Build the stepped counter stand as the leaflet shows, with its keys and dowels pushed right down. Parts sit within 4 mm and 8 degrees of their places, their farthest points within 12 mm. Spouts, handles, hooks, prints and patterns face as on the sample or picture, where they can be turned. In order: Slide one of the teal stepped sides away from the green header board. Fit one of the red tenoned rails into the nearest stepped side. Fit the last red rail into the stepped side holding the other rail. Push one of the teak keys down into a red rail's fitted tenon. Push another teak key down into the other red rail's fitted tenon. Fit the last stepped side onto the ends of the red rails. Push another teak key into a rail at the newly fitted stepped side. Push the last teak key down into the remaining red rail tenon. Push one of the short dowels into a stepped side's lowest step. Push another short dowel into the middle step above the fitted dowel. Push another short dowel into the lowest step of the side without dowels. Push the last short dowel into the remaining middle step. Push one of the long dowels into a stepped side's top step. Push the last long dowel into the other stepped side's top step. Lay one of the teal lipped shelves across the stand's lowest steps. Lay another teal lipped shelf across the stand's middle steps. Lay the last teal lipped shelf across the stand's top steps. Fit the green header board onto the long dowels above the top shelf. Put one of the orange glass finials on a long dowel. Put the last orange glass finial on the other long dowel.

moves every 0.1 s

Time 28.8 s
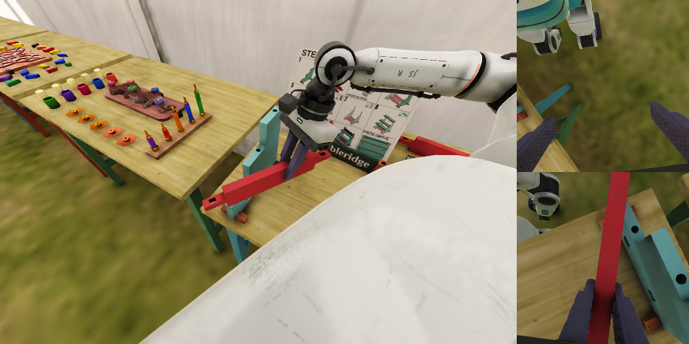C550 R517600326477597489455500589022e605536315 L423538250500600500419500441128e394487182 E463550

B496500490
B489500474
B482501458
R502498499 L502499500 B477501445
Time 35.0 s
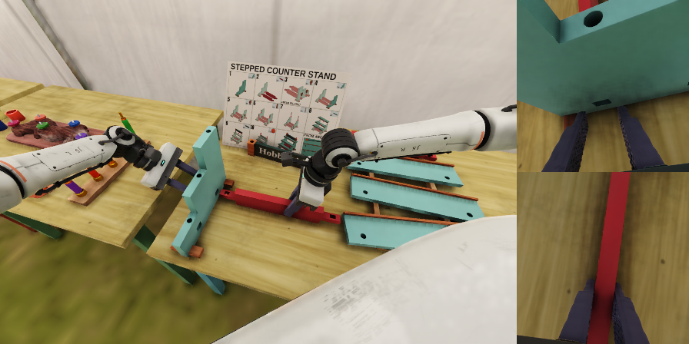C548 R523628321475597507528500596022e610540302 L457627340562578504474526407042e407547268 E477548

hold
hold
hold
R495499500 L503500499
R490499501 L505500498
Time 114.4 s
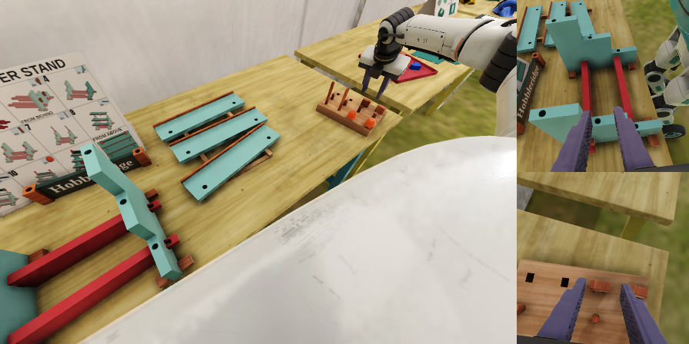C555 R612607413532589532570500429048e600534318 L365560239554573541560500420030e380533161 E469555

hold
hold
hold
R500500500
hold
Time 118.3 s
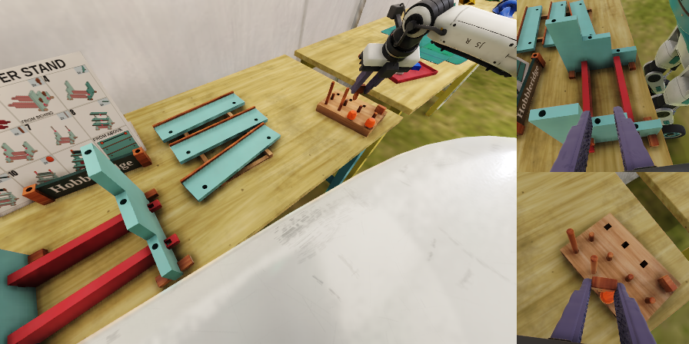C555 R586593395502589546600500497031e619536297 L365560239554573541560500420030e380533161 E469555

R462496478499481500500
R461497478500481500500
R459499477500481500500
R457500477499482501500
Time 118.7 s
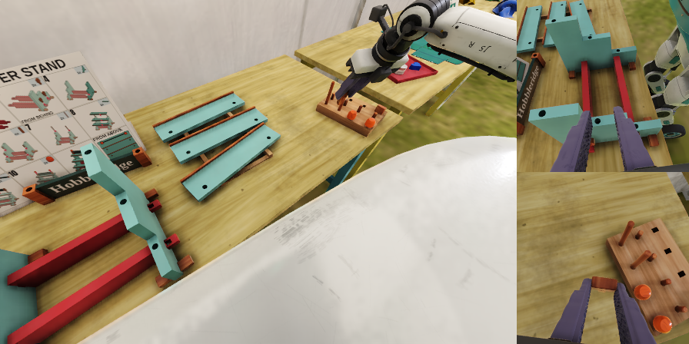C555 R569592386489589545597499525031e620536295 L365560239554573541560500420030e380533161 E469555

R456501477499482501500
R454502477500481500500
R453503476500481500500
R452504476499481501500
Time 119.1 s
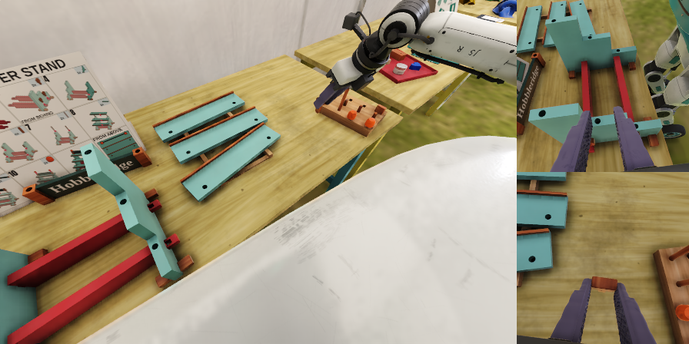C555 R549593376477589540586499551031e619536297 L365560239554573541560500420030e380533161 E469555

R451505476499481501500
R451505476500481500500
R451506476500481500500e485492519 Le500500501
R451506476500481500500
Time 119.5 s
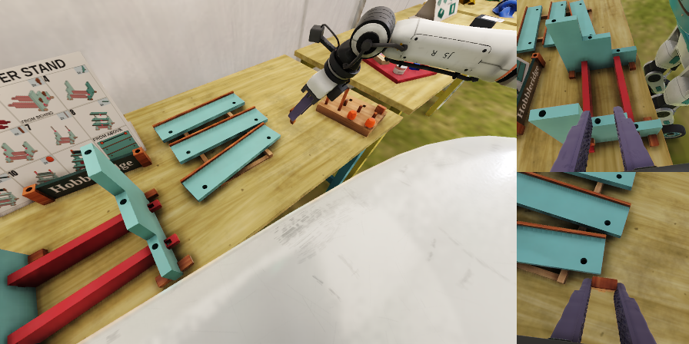C555 R527595365467589531567499574031e613534305 L365560239554573541560500420030e380533161 E469555

R451505477500482501500
R450508474499482501500
R451507475500481501500
R451506475500481500500e468491524
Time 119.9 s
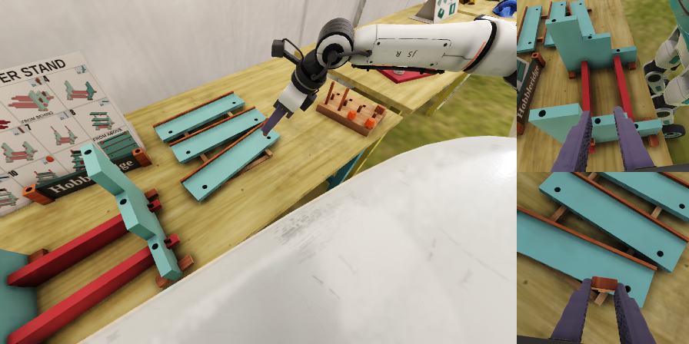C555 R505598355459589520544499590031e603531315 L365561239554573541560500420030e380533161 E469555

R451506475500481500500
R452506475500482500500
R454507475500482501500
R454507475500481501500
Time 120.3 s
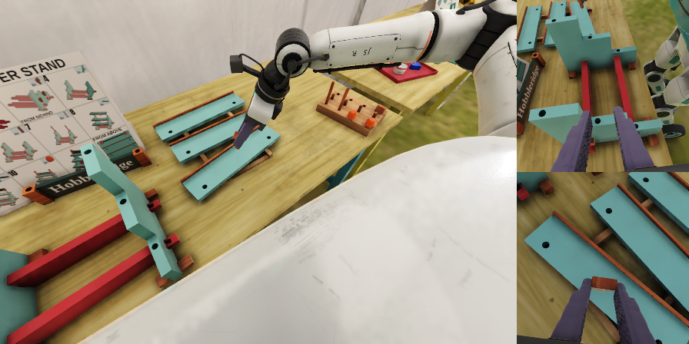C555 R484601344456589508517499599031e587528326 L365560239554573541560500420030e380533161 E469555

R454506474500481501500
R455506474500482500500e458499513
R457506473500482500500e457499510
R458505473500481501500
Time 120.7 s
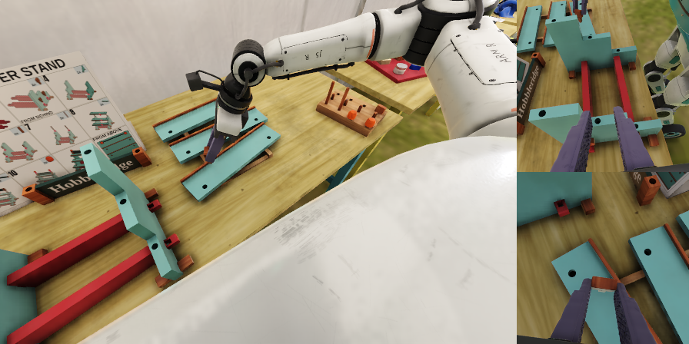C555 R464603333455589495488500599031e567528332 L365560239554573541560500420030e380533161 E469555

R458505472500481501500
R459505471500482500500
R461506470500482500500
R463505469500482501500
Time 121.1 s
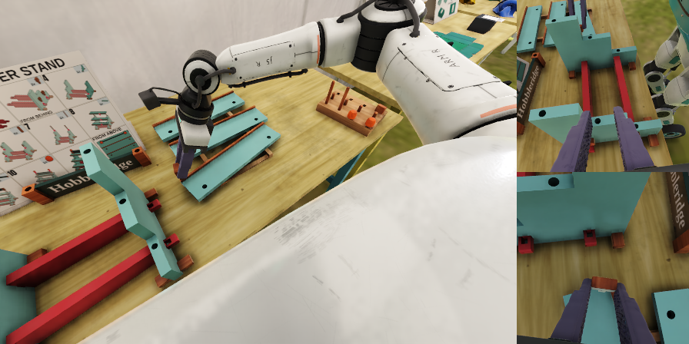C555 R445606320459589482461500592031e547532333 L365560239554573541560500420030e380533161 E469555

R465505469500482501500
R472504474500485500500
R481502480500490500500
R491501489500495501500
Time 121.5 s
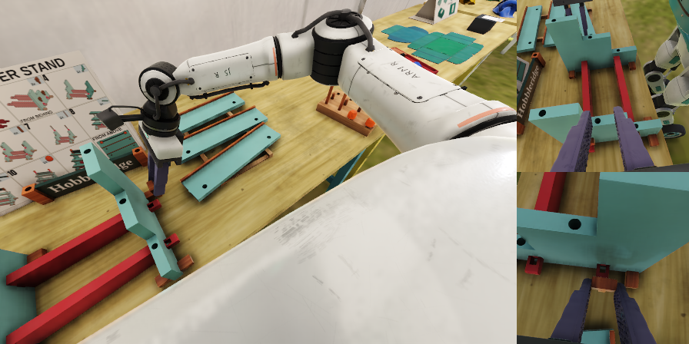C555 R433607309464589473441500581031e532536330 L365560239554573541560500420030e380533161 E469555

hold
hold
hold
R491502495
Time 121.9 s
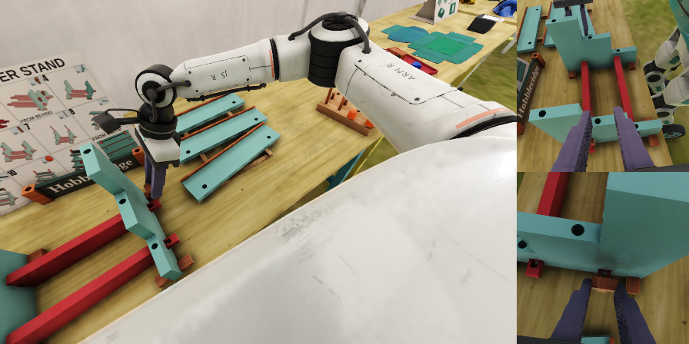C555 R432608308463589473440500580031e531536330 L365560239554573541560500420030e380533161 E469555

R484504490
R486508491 L499500500
R493511496e493502497
R498513499
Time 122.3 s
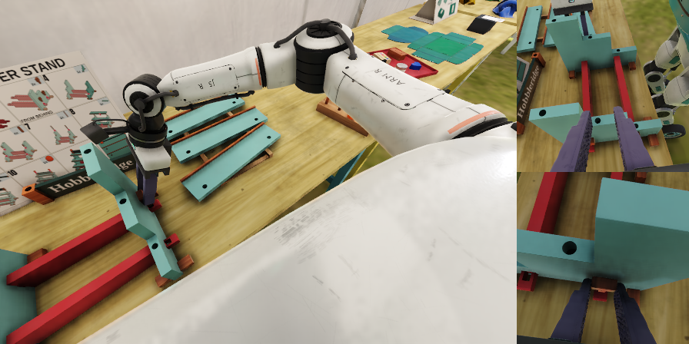C555 R427611305463589473440500580031e526538328 L365560239554573541560500420030e380533161 E469555

R500514500
R500515500
R501518501
R502521501
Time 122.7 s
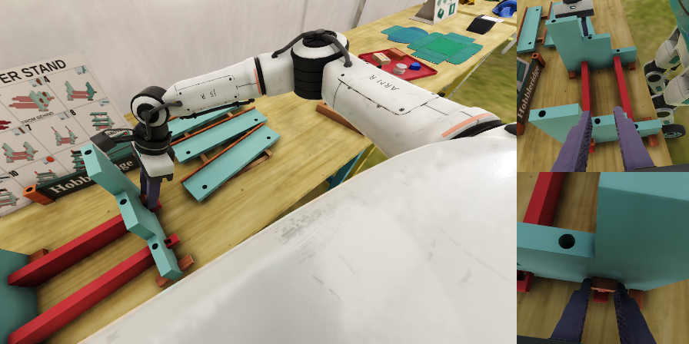C555 R426616304462588472440500580031e525541328 L365560239554573542560501420030e379533161 E469555

R503520501
R503514501
hold
hold
R502505502
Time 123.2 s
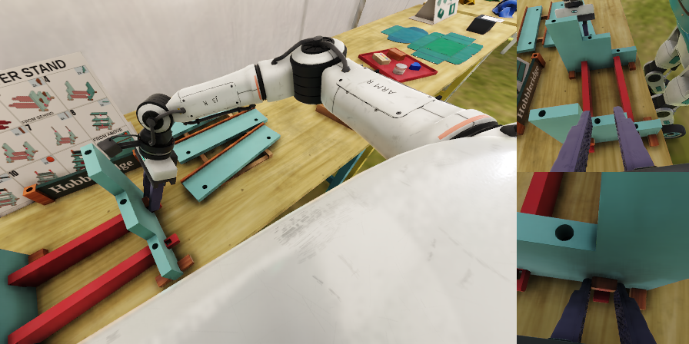C555 R426619304462588472440499580031e525543328 L365560239554573542560501420030e379533161 E469555

R501501502501500498513
R501500501
R501499501
hold
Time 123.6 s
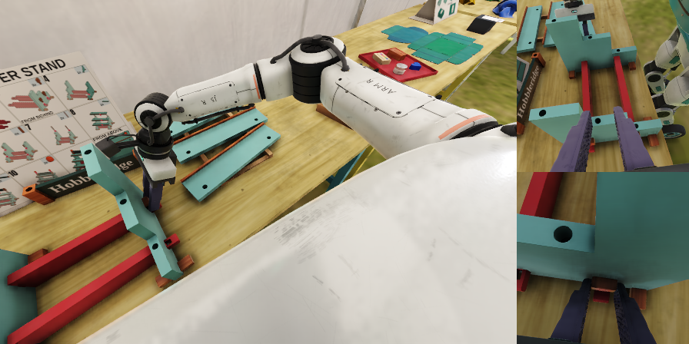C555 R427619304463589472440500580031e525542328 L365560239554573541560500420030e380533161 E469555

hold
hold
hold
hold
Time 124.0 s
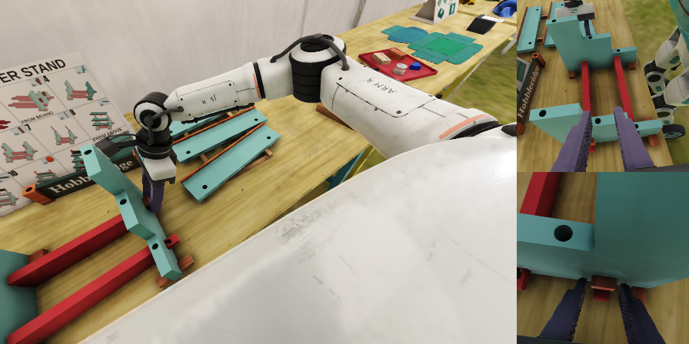C555 R427619305463589473440500580044e525542328 L365560239554573541560500420030e380533161 E469555

R503489502
R506479505500501500500
R509479507500504500500
R512486509500508500503
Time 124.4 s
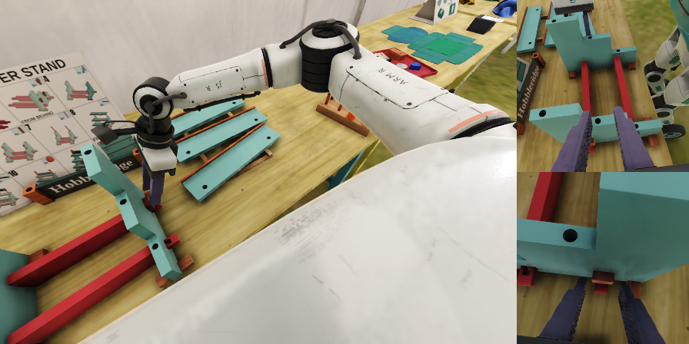C555 R430611307462589475444500583044e528538329 L365560239554573541560500420030e380533161 E469555

R517492513500513499500
R522496516500517499500
R526498518500519499500
R528498518500519499500
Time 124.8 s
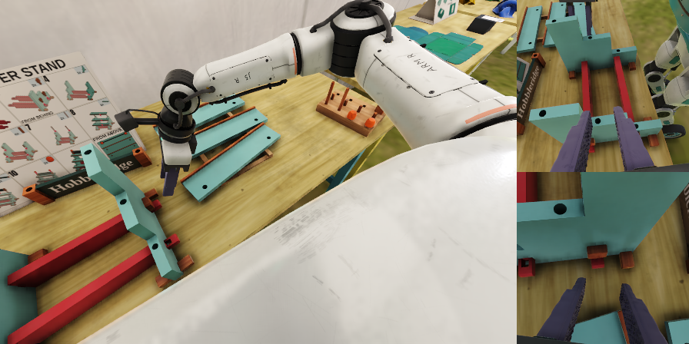C555 R440609314458590485467500594047e540533332 L365560239554573541560500420030e380533161 E469555

R529498519500518499500e528484503
R529499519500518499500e529486502
R530499519500519499500
R532499519500519499500
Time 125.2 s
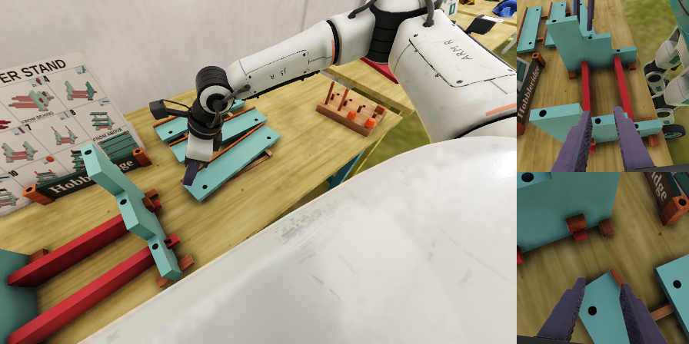C555 R454609322456590498495500600047e553528333 L365560239554573541560500420030e380533161 E469555

R533499520500519499500
R534500520500518498500
R535500520500518498500
R535499521500519499500
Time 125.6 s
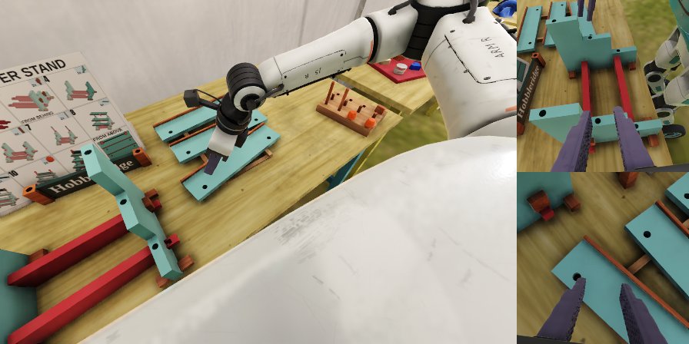C555 R469608331459590510523500597047e567526332 L365561239554573541560500420030e380533161 E469555

R537500521500519499500e530497493
R538500520500518499500e530498492
R538499520500518499500e530499490
R539500521499519499500
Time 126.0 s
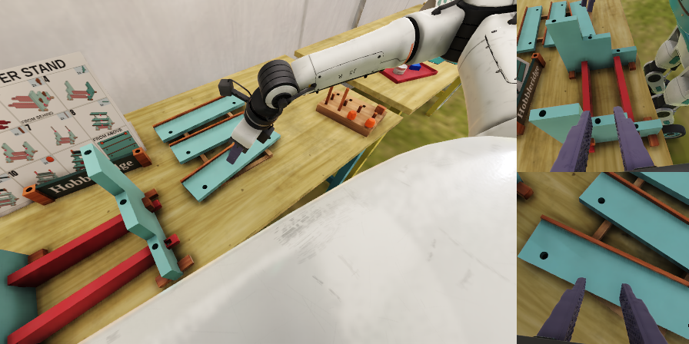C555 R486608339463591521549500587047e581525328 L365560239554573541560500420030e379533161 E469555

R540500521499519499500
R541499521500518499500
R543500521500518499500
R544500522499519499500e526504484
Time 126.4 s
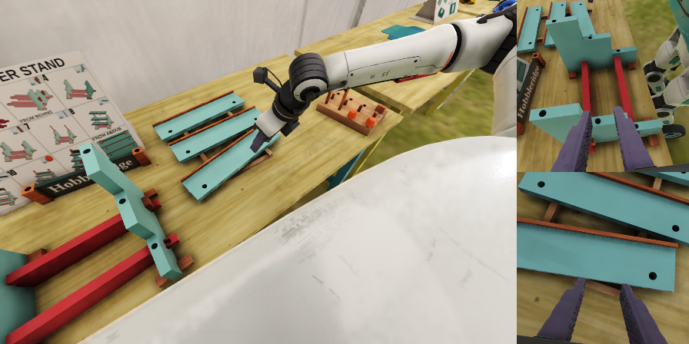C555 R504607348471591529572500570047e595528321 L365560239554573541560500420030e379533161 E469555

R544500522499519499500e526504483
R545501522500518499500e524506482
R547501522500518499500
R548500523499519499500
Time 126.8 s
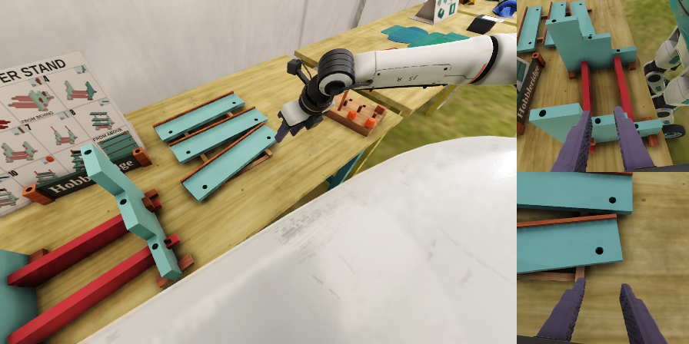C555 R525608358481592535588500547047e606531312 L365560239554573541560500420030e380533161 E469555

R548500523499519499500
R549500523499519499500
R550499523500519499500
R550499523500518499500
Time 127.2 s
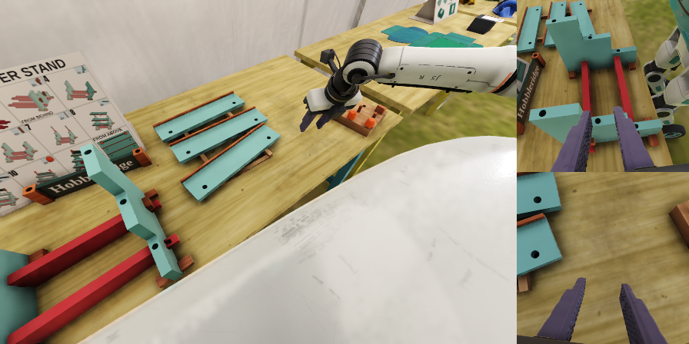C555 R547608368492592538598500520047e614535304 L365560239554573541560500420030e380533161 E469555

R551500523499518499500
R551500524499519500500
R551500524500519500500
R551500524500519499500
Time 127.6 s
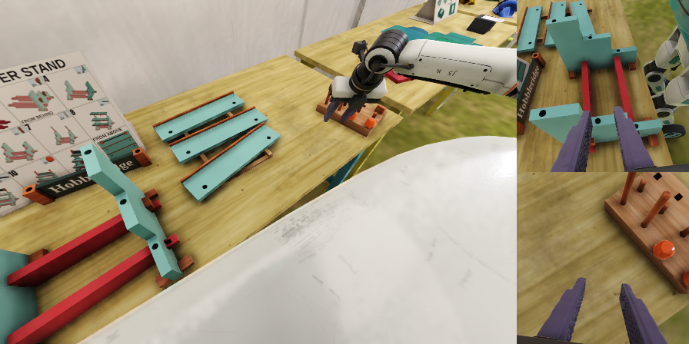C555 R569608378503593537600501491047e618537298 L365560239554573541560500420030e380533161 E469555

R550499524499519499500
R549499525499518500500
R549499525500518500500
R549499524500519499500
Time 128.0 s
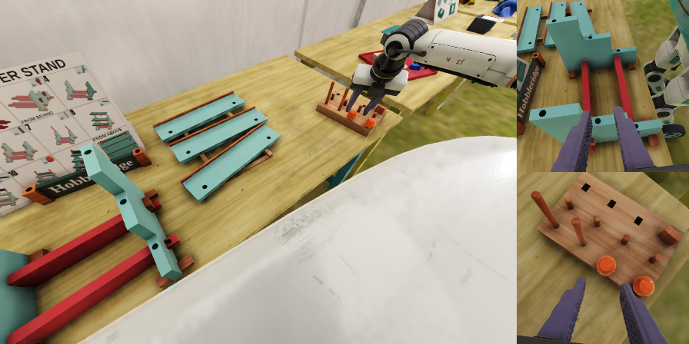C555 R591607388512594533593501464047e618536299 L365560239554573541560500420030e380533161 E469555

R548499524500519499500
R547500524500518500500
R547500524500518500500e485492518 Le500500501
R545500523500518500500
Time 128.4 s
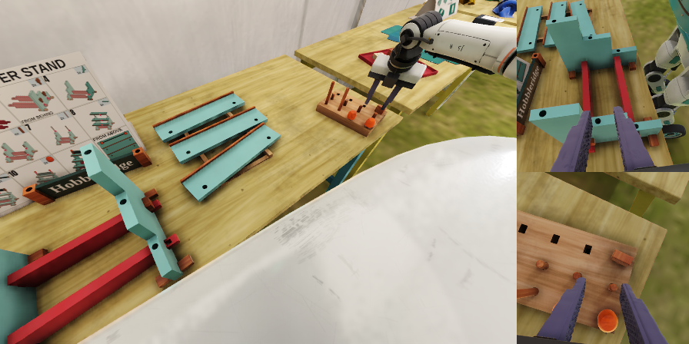C555 R612607398520594527579500439047e613534305 L365560239554573541560500420030e379533161 E469555

R536498520501515499500
R526501514500510499500
R514500508500505500500
hold
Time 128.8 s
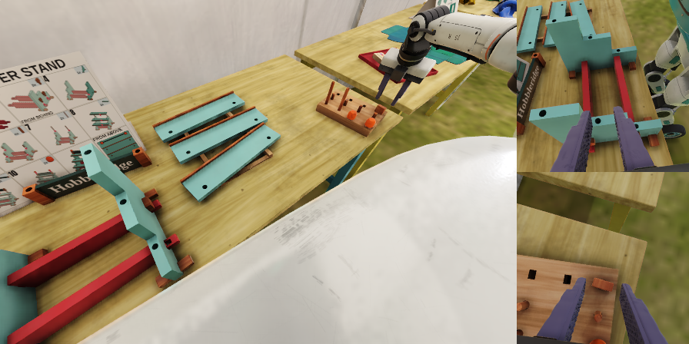C555 R622608403524594524571500429047e606533312 L365560239554573541560500420030e380533161 E469555

hold
hold
R500505500500504499500
R499512500500507499500
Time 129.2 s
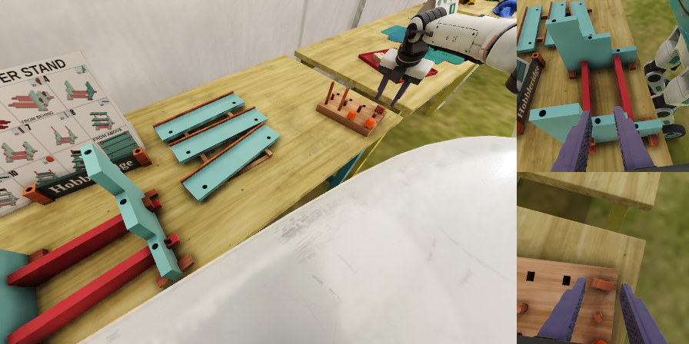C555 R622609403525594523568500427047e606533313 L365560239554573541560500420030e379533161 E469555

R499519500500509500500
R499523499500509500500
R499523499
R500519500
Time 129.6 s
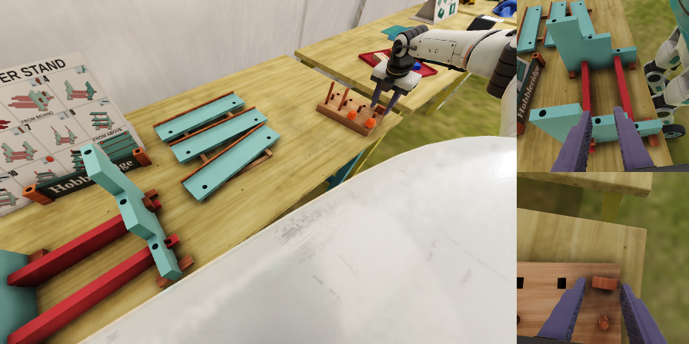C555 R622618403528594521561500420047e602535316 L365560239554573541560500420030e380533161 E469555

R500511500
hold
R500500500
R500500500500500500460
R500500500500500500460
R500500500500500500460
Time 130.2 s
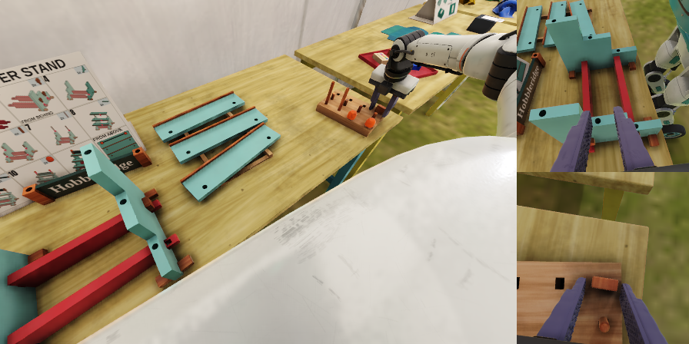C555 R622620403528594521561500421047e602536317 L365560239554573541560500420030e380533161 E469555

hold
hold
R500500500500500500468
hold
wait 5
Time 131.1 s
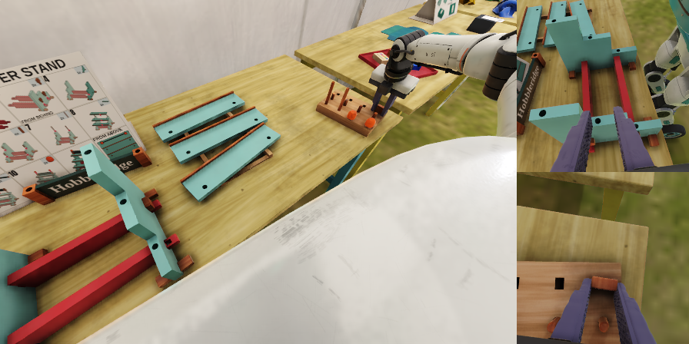C555 R622620403528594521561500421031e602536317 L365560239554573541560500420030e380533161 E469555

R500489500
R499477500
R496469498501497501500
R492467496500492500500
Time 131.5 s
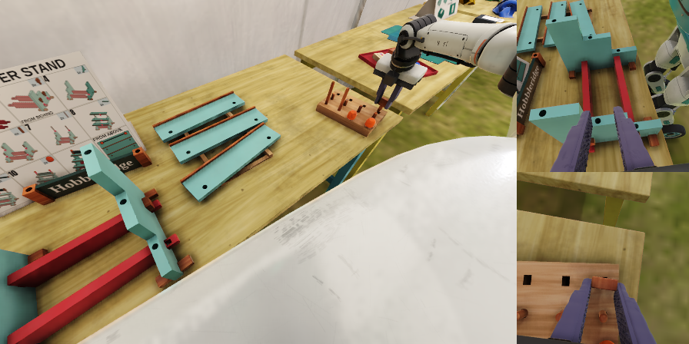C555 R621610402526594522563501423031e605534314 L365560239554573541560500420030e380533161 E469555

R486471491500487500500
R478477487500483500500
R474483484500482500500
R472486483499482500500
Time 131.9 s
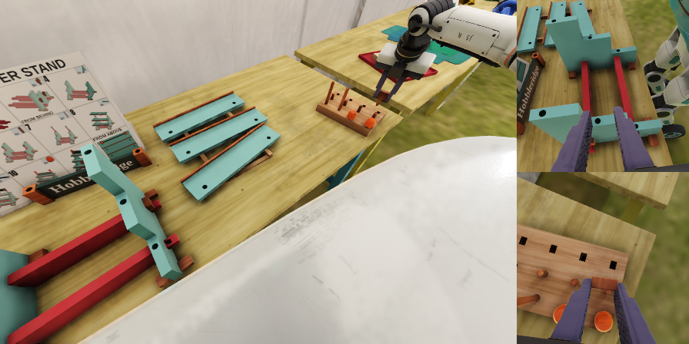C555 R611600396521594529581500441031e613533305 L365560239554573541560500420030e379533161 E469555

R471489482499481500500
R470492481499481500500
R469493481500482501500
R468494480499482501500
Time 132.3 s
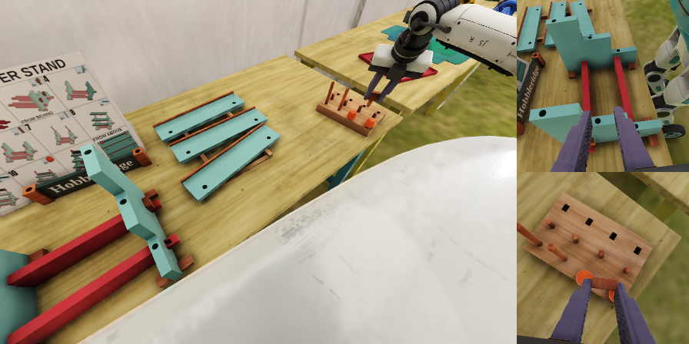C555 R597596388512594533594500466031e619536298 L365560239554573541560500420030e379533161 E469555

R467496479499481500500
R466497478499481500500
R466498478499482501500
R466498478500482501500e503507492
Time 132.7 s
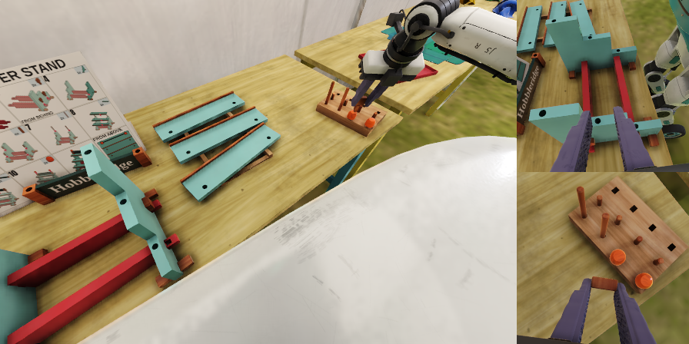C555 R582595379502594535600500494031e621538293 L365560239554573541560500420030e379533161 E469555

R465500477500481500500e503507493
R464500476499481500500e502504496
R463501476499481501500
R463503475499482501500
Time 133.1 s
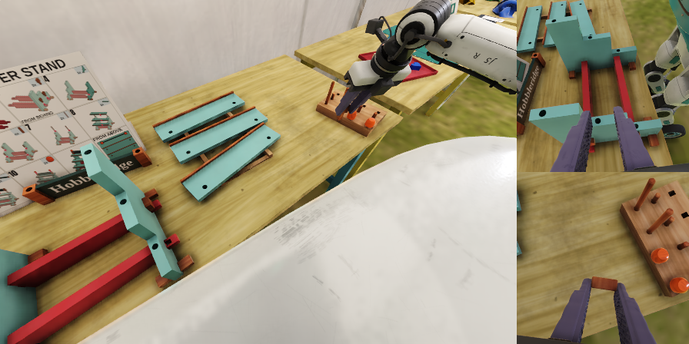C555 R566595369492594534597500523031e622540291 L365560239554573541560500420030e380533161 E469555

R463503474500482500500
R463503474500481500500
R462504474499481500500
R461505473499481501500
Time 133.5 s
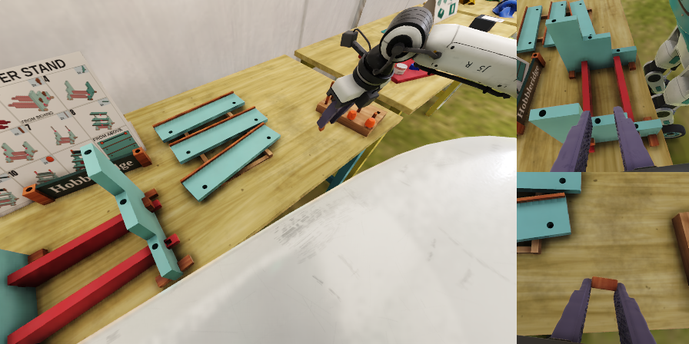C555 R549597357484594530587499549031e621539293 L365560239554573541560500420030e379533161 E469555

R461505472500482501500
R461505472500482500500
R460505472500481500500
R460506471499481501500
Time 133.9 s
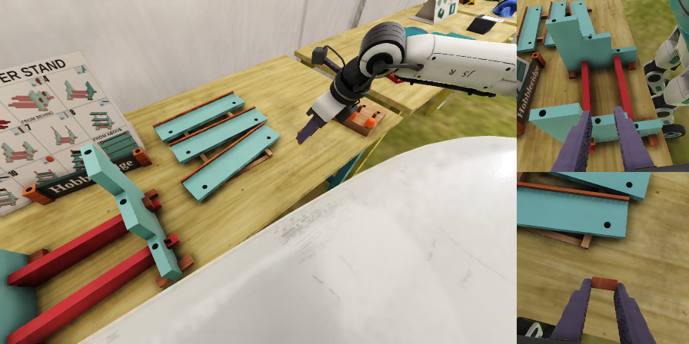C555 R532599345476594525570499572031e618536299 L365560239554573541560500420030e380533161 E469555

R460506471499481501500
R460506470500481500500e480488523
R460507470500482500500e475486526
R460506470500482501500e474485525
